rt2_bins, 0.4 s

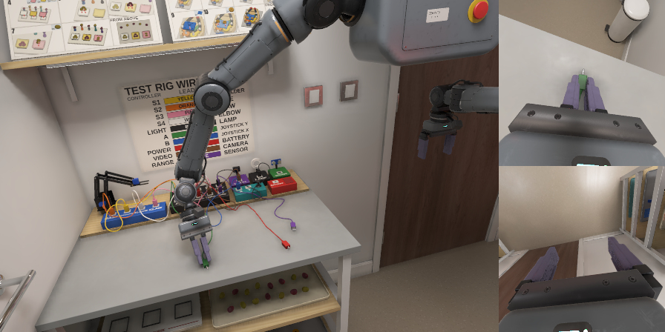R 175 -260 961, 0 0 -100, 0 100 0, 94. L 39 616 818, -60 -12 -79, -20 98 0, 15. Base. Camera -687 553 1431, 90 -13 -41, -19 -98 -10

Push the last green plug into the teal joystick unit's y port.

0 128 128 128 128 128 128 0 128 128 144 131 112 128 255 128 128 128
